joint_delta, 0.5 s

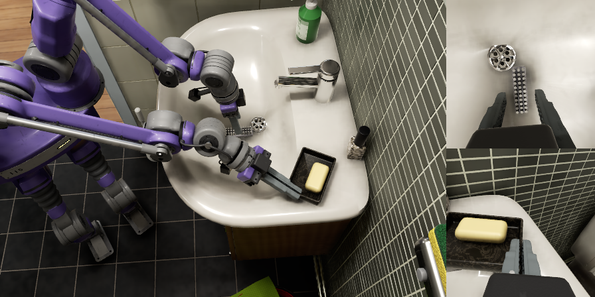R joints -51 59 115 -42 32 43, 562 454 876, 75 43 -50, 50 -87 0, 3. L joints 42 22 143 3 75 16, 288 488 794, 9 13 -99, 85 -53 1, 39. Torso joints 291. Camera 790 160 1774, -41 23 -88, 58 81 -6

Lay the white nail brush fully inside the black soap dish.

R500501500500500500497 L498518518499508491500
